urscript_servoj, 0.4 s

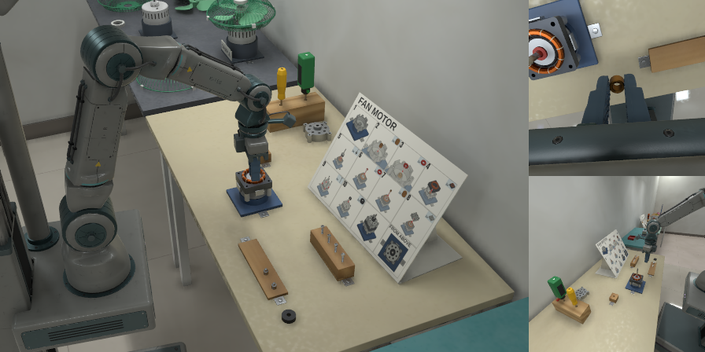R joints -5 11 13 115 -3 55 19, 457 112 166, 0 -1 -100, 0 -100 1, 15. Torso joints 403. Base. Camera 184 -1167 1112, 18 79 -59, 97 -23 -1
servoj([-0.0805, 0.1838, 0.2203, 2.0068, -0.0589, 0.9555, 0.3330])
rq_move(221)
set_torso([0.403])
set_base([0.000, 0.000, 0.0000])

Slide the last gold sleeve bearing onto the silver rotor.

servoj([-0.2148, 0.2612, 0.2735, 1.8096, -0.0850, 1.0808, 0.5213])
rq_move(255)
